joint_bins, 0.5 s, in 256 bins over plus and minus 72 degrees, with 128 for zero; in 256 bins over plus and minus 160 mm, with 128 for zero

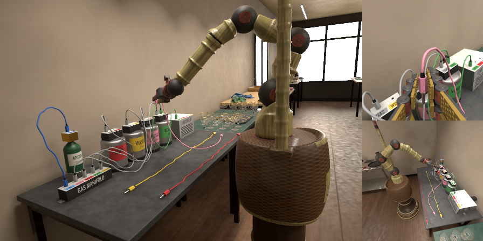R joints -18 -21 72 85 -107 52 -35, 672 -5 1109, 80 -53 -28, -58 -80 -14, 16. Torso joints 209. Base. Camera -141 1105 1265, 50 -84 -21, -87 -50 -6

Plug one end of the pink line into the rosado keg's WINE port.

152 154 138 95 71 131 147 0 128 128 128 128
